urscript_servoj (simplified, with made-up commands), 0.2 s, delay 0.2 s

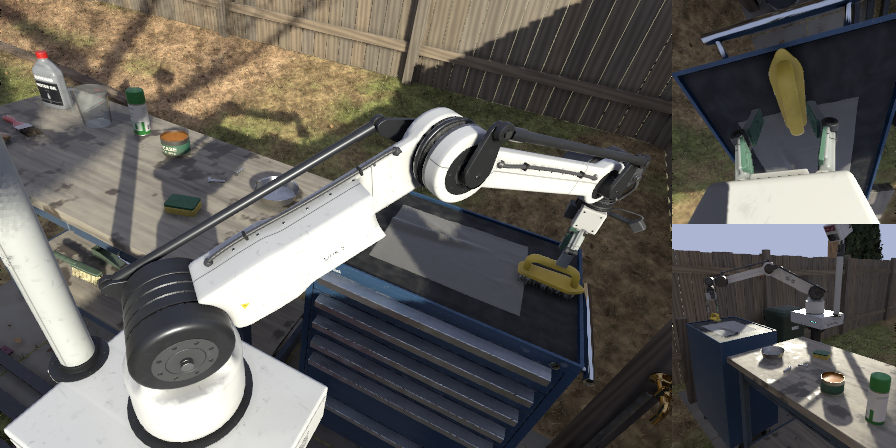R joints 37 64 104 0 90 -124, 749 -544 1066, 0 0 -100, -100 6 0, 65. Torso joints 441. Base. Camera -201 -306 1669, 73 30 -61, 45 -89 11
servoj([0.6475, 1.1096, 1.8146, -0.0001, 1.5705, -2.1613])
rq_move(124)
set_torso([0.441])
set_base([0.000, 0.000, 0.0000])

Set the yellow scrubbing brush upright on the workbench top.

servoj([0.6529, 1.1147, 1.9157, -0.0001, 1.5704, -2.2278])
rq_move(133)
